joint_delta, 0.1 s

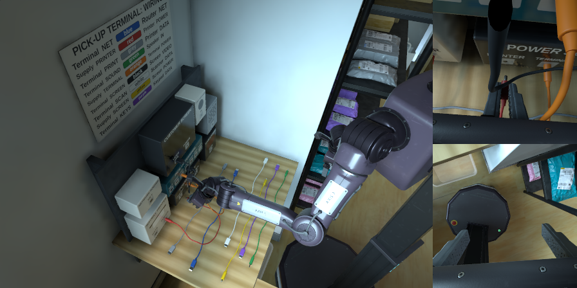R joints -5 14 -53 115 -7 -108 39, 262 -20 109, 2 -17 -99, 35 -92 16, 110. L joints -13 29 25 81 -26 -42 46, 450 582 57, 48 32 -82, 55 -83 0, 11. Torso joints 914. Base. Camera -181 835 1110, 59 -35 -73, -51 -86 0

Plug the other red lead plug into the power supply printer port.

R500499500500500500500500 L526508493475498493498490 B500500500
